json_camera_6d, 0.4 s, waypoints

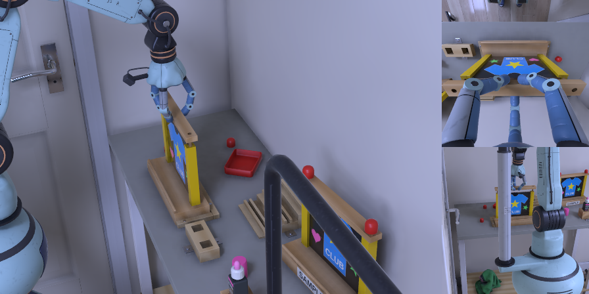R -120 -82 1783, 8 83 55, 18 -55 82, 27, tips 0 -19 145, 14 5 144, -27 14 146. Base. Camera 1100, -5 -85 -53
{"arm": {"position": [-0.120, -0.082, 1.783], "rotation": [-0.980, -0.032, 0.194, 0.179, -0.551, 0.815], "gripper": 0.027, "thumb": [0.000, -0.019, 0.145], "index": [0.014, 0.005, 0.144], "middle": [-0.027, 0.014, 0.146]}, "base": [0.000, 0.000, 0.000]}

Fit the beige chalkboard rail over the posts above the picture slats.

{"arm": {"position": [-0.119, -0.068, 1.791], "rotation": [-0.980, -0.032, 0.194, 0.179, -0.551, 0.815], "gripper": 0.013, "thumb": [0.000, -0.018, 0.144], "index": [0.009, 0.005, 0.142], "middle": [-0.017, 0.010, 0.143]}, "base": [0.000, 0.000, 0.000]}
